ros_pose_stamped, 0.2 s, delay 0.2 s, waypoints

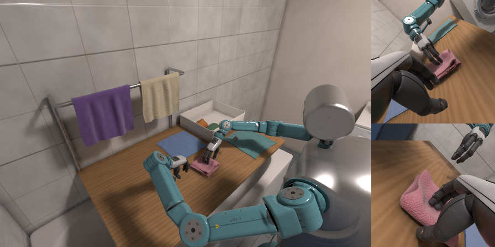R 578 22 22, -1 20 -98, 0 98 20, 48, tips 15 15 125, 21 78 125, 4 79 125. L 570 256 97, 2 -22 -97, -10 97 -22, 30, tips 15 -24 125, 21 -69 126, 4 -69 126. Base. Camera 99 693 762, 61 -60 -51, -71 -71 -1
right_pose: {position: {x: 0.5783, y: 0.0220, z: 0.0217}, orientation: {x: -0.001, y: -0.995, z: -0.102, w: 0.003}}
right_gripper: {position: 0.0481}
right_thumb: {thumb_x: 0.0152, thumb_y: 0.0153, thumb_z: 0.1247}
right_index: {index_x: 0.0211, index_y: 0.0782, index_z: 0.1255}
right_middle: {middle_x: 0.0042, middle_y: 0.0786, middle_z: 0.1252}
left_pose: {position: {x: 0.5699, y: 0.2564, z: 0.0973}, orientation: {x: -0.052, y: 0.992, z: -0.113, w: 0.006}}
left_gripper: {position: 0.0304}
left_thumb: {thumb_x: 0.0149, thumb_y: -0.0238, thumb_z: 0.1246}
left_index: {index_x: 0.0212, index_y: -0.0692, index_z: 0.1256}
left_middle: {middle_x: 0.0041, middle_y: -0.0693, middle_z: 0.1256}
base: {forward: 0.0000, left: 0.0000, turn_left: 0.000}

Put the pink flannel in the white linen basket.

right_pose: {position: {x: 0.5783, y: 0.0255, z: 0.0217}, orientation: {x: -0.005, y: -0.993, z: -0.114, w: -0.002}}
right_gripper: {position: 0.0348}
right_thumb: {thumb_x: 0.0152, thumb_y: 0.0226, thumb_z: 0.1247}
right_index: {index_x: 0.0210, index_y: 0.0712, index_z: 0.1255}
right_middle: {middle_x: 0.0043, middle_y: 0.0716, middle_z: 0.1253}
left_pose: {position: {x: 0.5699, y: 0.2564, z: 0.0975}, orientation: {x: -0.059, y: 0.992, z: -0.112, w: 0.006}}
left_thumb: {thumb_x: 0.0150, thumb_y: -0.0234, thumb_z: 0.1241}
left_index: {index_x: 0.0212, index_y: -0.0691, index_z: 0.1256}
left_middle: {middle_x: 0.0041, middle_y: -0.0700, middle_z: 0.1252}
base: {forward: 0.0003, left: 0.0006, turn_left: 0.000}
